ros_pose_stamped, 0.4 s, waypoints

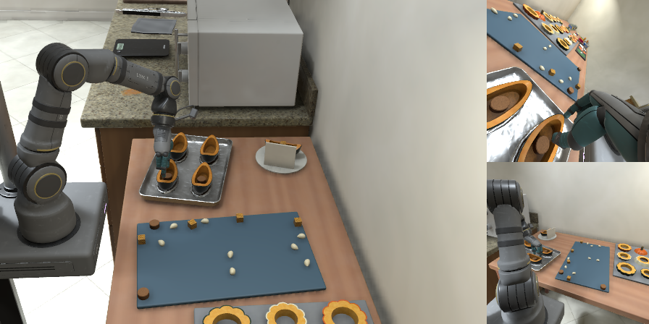R 343 143 933, 0 0 -100, -18 -98 0, 19, tips 13 18 105, 13 61 106, 5 37 60. Base. Camera 412 -975 1746, 10 81 -58, 99 -9 5
pose: {position: {x: 0.3435, y: 0.1434, z: 0.9332}, orientation: {x: -0.996, y: 0.092, z: -0.001, w: 0.001}}
gripper: {position: 0.0188}
thumb: {thumb_x: 0.0129, thumb_y: 0.0176, thumb_z: 0.1047}
index: {index_x: 0.0133, index_y: 0.0610, index_z: 0.1059}
middle: {middle_x: 0.0051, middle_y: 0.0370, middle_z: 0.0599}
base: {forward: 0.0000, left: 0.0000, turn_left: 0.000}

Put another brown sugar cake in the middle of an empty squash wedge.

pose: {position: {x: 0.3130, y: -0.0027, z: 0.9266}, orientation: {x: -0.995, y: 0.096, z: -0.002, w: -0.002}}
gripper: {position: 0.0220}
thumb: {thumb_x: 0.0129, thumb_y: 0.0152, thumb_z: 0.1047}
index: {index_x: 0.0133, index_y: 0.0636, index_z: 0.1059}
middle: {middle_x: 0.0051, middle_y: 0.0368, middle_z: 0.0614}
base: {forward: -0.0001, left: -0.0001, turn_left: 0.000}
